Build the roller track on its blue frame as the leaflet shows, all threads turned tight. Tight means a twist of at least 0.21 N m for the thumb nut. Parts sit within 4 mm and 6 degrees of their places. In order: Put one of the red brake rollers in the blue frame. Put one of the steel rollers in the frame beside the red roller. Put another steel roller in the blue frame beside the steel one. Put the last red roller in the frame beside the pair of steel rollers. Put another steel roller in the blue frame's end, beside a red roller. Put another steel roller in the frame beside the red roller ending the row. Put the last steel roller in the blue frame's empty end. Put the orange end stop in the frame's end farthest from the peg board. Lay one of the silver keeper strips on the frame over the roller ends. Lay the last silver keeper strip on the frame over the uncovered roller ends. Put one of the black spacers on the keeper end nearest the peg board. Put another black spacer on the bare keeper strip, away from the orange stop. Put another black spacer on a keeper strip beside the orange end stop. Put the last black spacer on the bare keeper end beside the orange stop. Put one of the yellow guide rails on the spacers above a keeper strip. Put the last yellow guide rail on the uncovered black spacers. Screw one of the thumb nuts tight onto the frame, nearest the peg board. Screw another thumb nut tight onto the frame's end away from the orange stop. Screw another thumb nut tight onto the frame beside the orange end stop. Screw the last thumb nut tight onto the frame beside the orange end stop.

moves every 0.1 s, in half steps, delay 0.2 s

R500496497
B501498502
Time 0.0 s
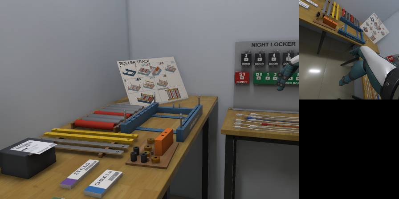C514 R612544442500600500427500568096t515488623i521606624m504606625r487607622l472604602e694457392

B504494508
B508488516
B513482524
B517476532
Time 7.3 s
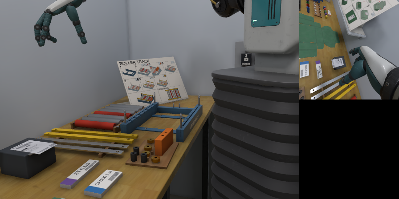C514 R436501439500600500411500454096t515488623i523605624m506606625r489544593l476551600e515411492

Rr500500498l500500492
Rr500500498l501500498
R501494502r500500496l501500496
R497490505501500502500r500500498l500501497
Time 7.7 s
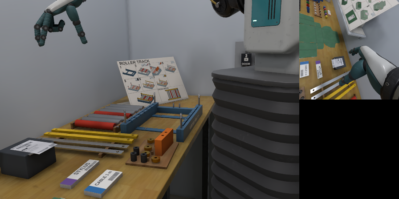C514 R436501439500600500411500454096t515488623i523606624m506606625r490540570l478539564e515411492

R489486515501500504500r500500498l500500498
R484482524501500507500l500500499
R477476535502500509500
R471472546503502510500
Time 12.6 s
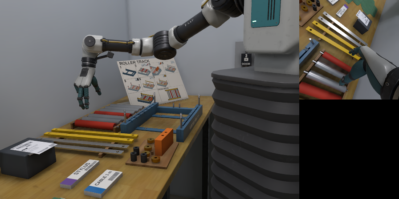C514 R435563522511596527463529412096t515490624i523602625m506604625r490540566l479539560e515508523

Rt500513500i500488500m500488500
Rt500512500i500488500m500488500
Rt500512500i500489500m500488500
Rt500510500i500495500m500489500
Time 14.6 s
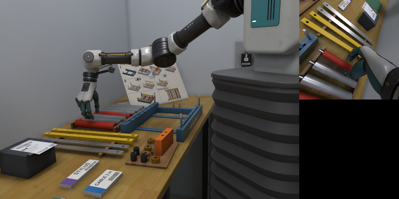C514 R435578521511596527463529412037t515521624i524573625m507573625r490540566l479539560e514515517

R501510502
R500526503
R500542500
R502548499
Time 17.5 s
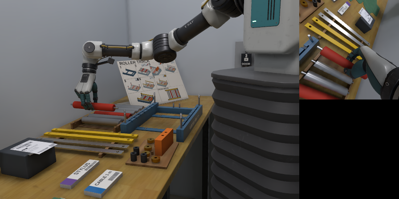C514 R435567521510596526466528410025t515527624i523568625m507568625r490541557l478541552e515510522

R544490434467442502500t503532487m499483493r499501499
R536496443472452500500t503531488i498482494r499501499
R525498461479468500500t503530488
R513498481489484499500m498484493r500501500
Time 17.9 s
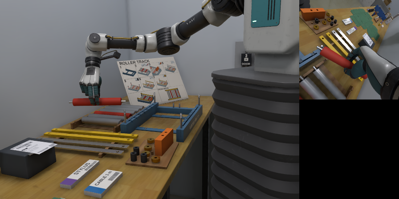C514 R443561508500600507502507400025t515527624i524568626m507568625r490542556l478542551e519505528

R505496493t503529489i497483495m498484494
hold
hold
B500500499
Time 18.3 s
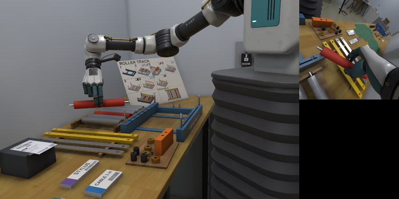C514 R445562504500600500513500401026t515527624i524567626m506568625r490543556l478542551e518506527

B498502492
B494504479
B490507464
B487510451
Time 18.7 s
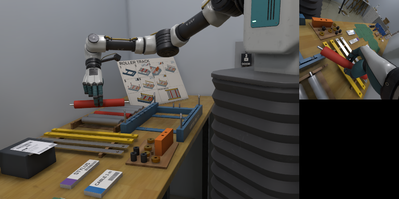C514 R447562506500600500511500401026t515527624i523568626m505568625r490543556l478542551e522506528

B484513439
B481515430
B480516426
B480516425
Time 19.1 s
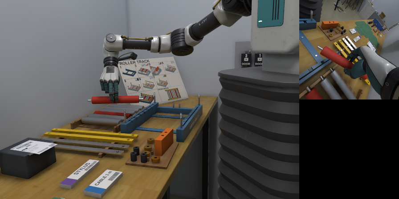C514 R464562522500600500499500400026t515527624i523568626m505568625r490543556l478542551e539506535

B481515427
B482514432
B485512442
B488510453
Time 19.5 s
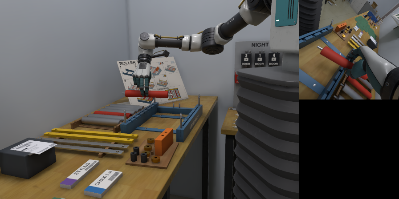C514 R497561544500600500477500403026t515527624i523568626m505567625r490543556l478542551e573506540

B491507466
R497498497502500499500t502528489m500486494 B495504481
hold
hold
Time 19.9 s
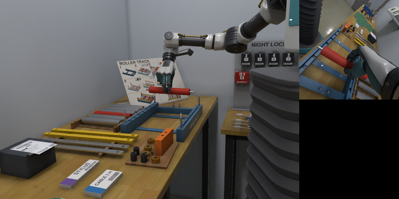C514 R523561555500600500463500407025t515527624i523567626m505567625r490543556l478542551e598506539

Rt503530489m500485494
Rt504532488i498483494m500484494
hold
hold
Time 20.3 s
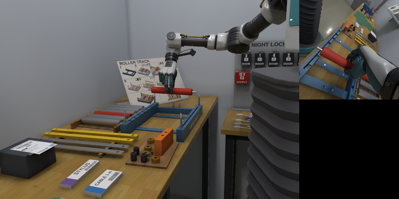C514 R523562555500600500463501407026t514527624i523567626m506567625r490543556l478542551e598506540

R502508496
R500526497499502498500
R500546497497502497500
R499556498
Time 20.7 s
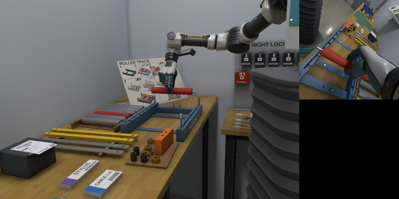C514 R523563555500600501463501407025t514527624i523567626m507567625r490543556l478542551e597508538

R497560497500502497500
R500556497500502497500
R502542496
R502526499
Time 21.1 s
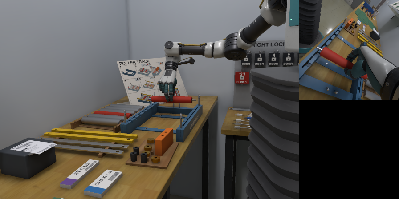C514 R523576555503600499461500408025t514527624i523567625m507567625r490543556l478542551e591515533

R502512499500500500500
hold
R502496496
hold
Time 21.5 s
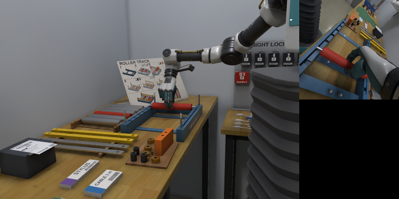C514 R523582555503600499461500408025t514527624i523567625m507567625r490543556l478542551e588517531

hold
R505500496501500502500
R505506496
R505510496501500502500
R502510496
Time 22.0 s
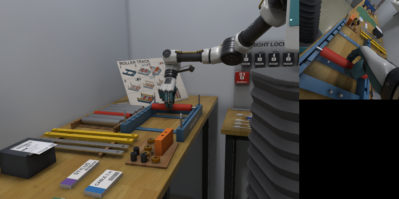C514 R523583555503600499461500408025t514527624i523567625m507567625r490543556l478542551e589518531

R502506496
hold
hold
Rt503524492i499487496m499488495
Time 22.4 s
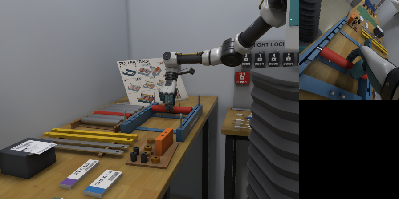C514 R523585555502600499461500408026t514526624i523567626m506567625r490543556l478542551e588519530

Rt501508498i500496499m500496499
Rt500499500i500501500m500501500
Rt500497500i499503500m500503500
Rt500496500i499505500m500505500
Rt500495500i500506500m500506500r500498503l501498502
Rt501497500i501503500m500503500r500497504l500499503
Rr500498507l501498506
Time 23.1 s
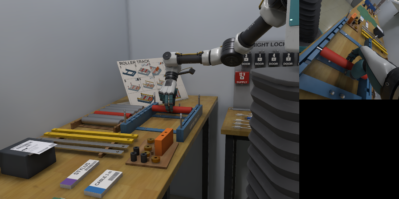C514 R523585555502600499461500408034t514522624i523571626m506572625r490543556l478542551e588519530

R502494496t501500500m500499500l500499504
R502478496r500499503
R502458499501502502500r500500502l500500502
R498434507504508499500r500500502
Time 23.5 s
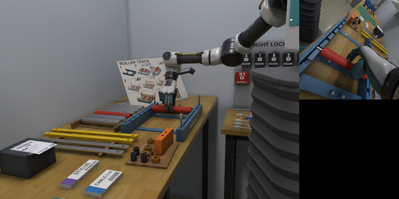C514 R523584555502600499461500408038t515520624i524573626m506573625r490540563l478539557e589518531

R494426515509516495500r500500502
R480448538522534489500l501500501
R468478556533552483500r500500501l501500501
R464496557531554481500
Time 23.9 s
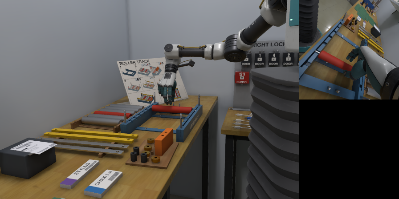C514 R522572558504600504454506411038t515520624i524573626m506573625r490540565l478539558e593513535

R471498546523544483500
R484498524514524488500
hold
R502498499
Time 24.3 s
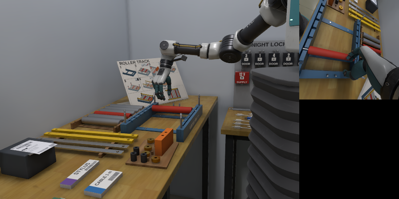C514 R517572569519597518431526432038t515520624i524573626m506573625r490540566l479539559e586515532

R503496497501500502500
R503496497
hold
hold
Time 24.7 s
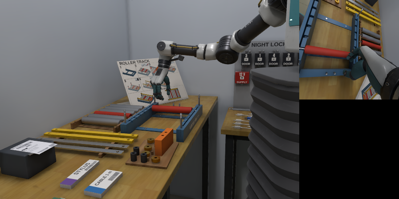C514 R516572570522596520429529436038t515520624i524573626m506573625r490540566l479539559e584516531

B501499504
B504495515
B509490530
B514484546
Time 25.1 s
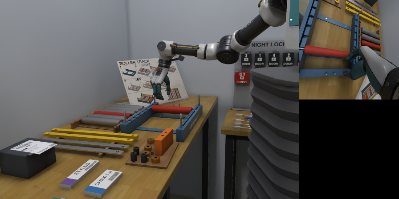C514 R515571569521596520430529435038t515520624i524573626m506573625r490540566l479539559e582516531

B518480559
B520478567
B522477573
B522477573
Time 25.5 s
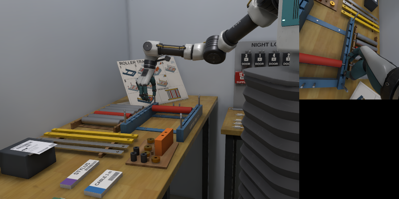C514 R489572562518596522439529426038t515520624i524573626m506573625r490540566l479539559e557516532

B520478569
B518481561
B514484550
B510488536
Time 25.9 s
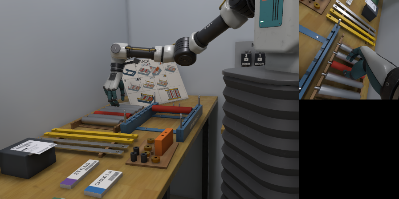C514 R457572545514596526454529416038t515520624i524573626m506573625r490540566l479539559e535516530

B505494519
hold
hold
hold
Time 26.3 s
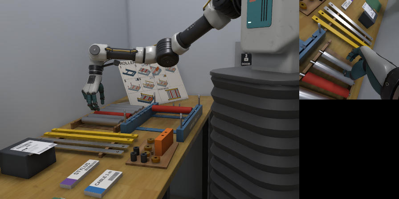C514 R439572533511596527464529412038t515520624i524573626m506573625r490540566l479539559e519516527

R502498499
hold
hold
hold
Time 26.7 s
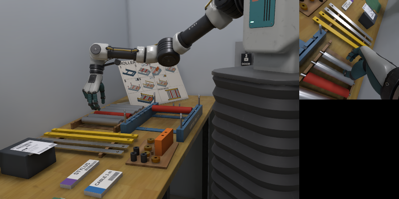C514 R440571533511596527463529412038t515520624i524573626m506573625r490540566l479539559e519516526

hold
R504498499
R504512499
R503530500
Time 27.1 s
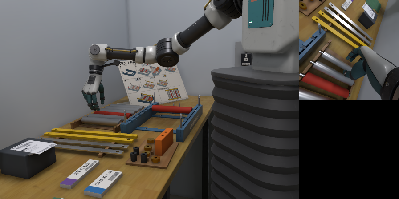C514 R440572533511596527463529412038t515520624i524573626m506573625r490540566l479539559e518516526

R501550502500502500500
R500560503
R501558502
R503548500
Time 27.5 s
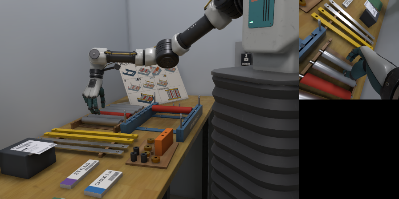C514 R440578533511596527463529412038t515520624i524573626m506573625r490540566l479539559e517517523

R503532497
R505518496
hold
hold
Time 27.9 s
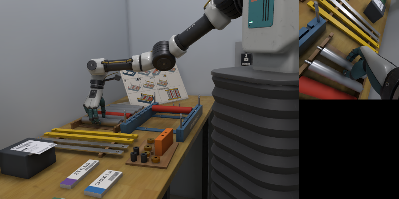C514 R440589534512596527463529412038t515520624i524573626m506573625r490540566l479539559e513519517

hold
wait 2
R504496499t500511501i500489500m500489500
Rt500509499i500495499m500495499r500500499
Rt500503500i500496500m500496500r500501500
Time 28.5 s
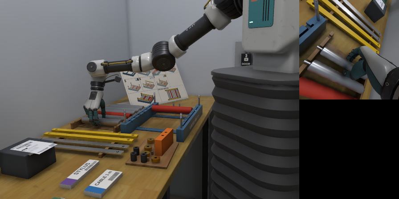C514 R440590534511596527463529412038t515520624i524573626m506573625r490540566l479539559e513519516

Rt501510498i499493499m500494498
Rt502525492i498485496m499486495r500500498l500500498
Rt504538484i497479493m499480491r500500497
Rt504540482i497479492m499480491l501500497
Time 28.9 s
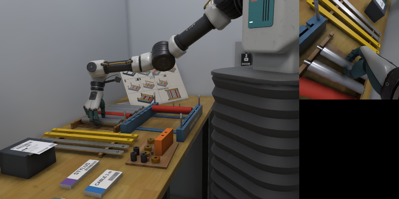C514 R440590534511596527463529412028t515525625i524568626m507568626r490541566l479539559e513519516

R504492499i497478492m499479491r500500497
R503480497r500500497l501501498
R503458497t504537484i498479493m499480492l500500498
R504432499t504534485i499480493m499482492r500500497l500500498
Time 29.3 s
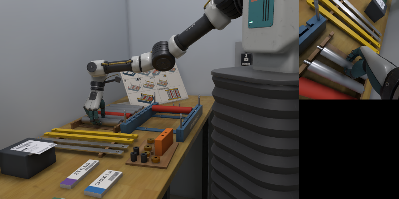C514 R440590534511596527463529412025t515527624i523567626m507567625r490540562l479540556e513519517

R508408501t504532487i498482494m499483493l500500498
R523416509500492500500t503530488i498483494m498484493r500501497l500501498
R548450520500482500500t503529490i497484495l500501498
R554484520499482498500t503528490m499485494r500501498
